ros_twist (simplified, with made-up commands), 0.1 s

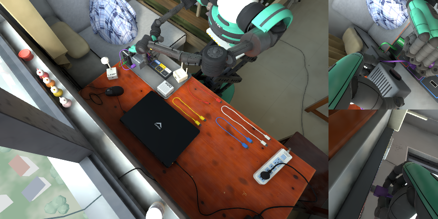R 486 -175 58, 91 23 -34, -23 97 4, 7, tips 17 31 107, 18 62 108, 6 45 63, -10 43 55, -22 42 51. L 540 -156 102, 11 2 -99, -5 100 2, 67, tips 30 -8 124, 19 -91 125, 3 -88 126, -14 -85 121, -28 -81 109. Base. Camera 734 516 878, -18 -37 -91, -87 50 -3

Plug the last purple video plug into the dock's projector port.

right_twist: {linear: {x: 0.000, y: 0.000, z: 0.000}, angular: {x: 0.00, y: 0.00, z: 0.00}}
right_gripper: {position: 0.000}
right_thumb: {thumb_x: 0.005, thumb_y: 0.009, thumb_z: -0.010}
right_index: {index_x: 0.005, index_y: -0.009, index_z: -0.011}
right_middle: {middle_x: 0.000, middle_y: 0.000, middle_z: 0.000}
right_ring: {ring_x: 0.000, ring_y: 0.000, ring_z: 0.000}
right_little: {little_x: 0.000, little_y: 0.000, little_z: 0.000}
left_twist: {linear: {x: 0.000, y: 0.000, z: 0.000}, angular: {x: 0.00, y: 0.00, z: 0.00}}
left_gripper: {position: 0.052}
left_thumb: {thumb_x: 0.000, thumb_y: 0.000, thumb_z: 0.000}
left_index: {index_x: 0.000, index_y: 0.000, index_z: 0.000}
left_middle: {middle_x: 0.000, middle_y: 0.000, middle_z: 0.000}
left_ring: {ring_x: 0.000, ring_y: 0.000, ring_z: 0.000}
left_little: {little_x: 0.000, little_y: 0.000, little_z: 0.000}
cmd_vel: {linear: {x: 0.000, y: 0.000}, angular: {z: 0.00}}
